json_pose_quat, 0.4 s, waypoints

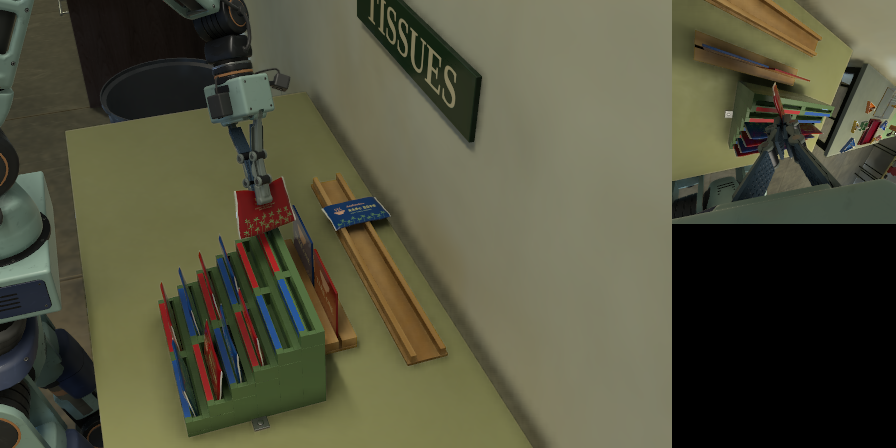R 427 -9 236, 3 -53 -85, 51 -72 47, 1. Base. Camera 218 -1031 971, 25 75 -61, 95 -32 -1
{"arm": {"position": [0.427, -0.009, 0.236], "rotation": [0.270, 0.926, 0.259, -0.058], "gripper": 0.001}, "base": [0.000, 0.000, 0.000]}

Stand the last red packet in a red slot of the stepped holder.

{"arm": {"position": [0.420, -0.025, 0.244], "rotation": [0.151, 0.899, 0.407, -0.061], "gripper": 0.000}}
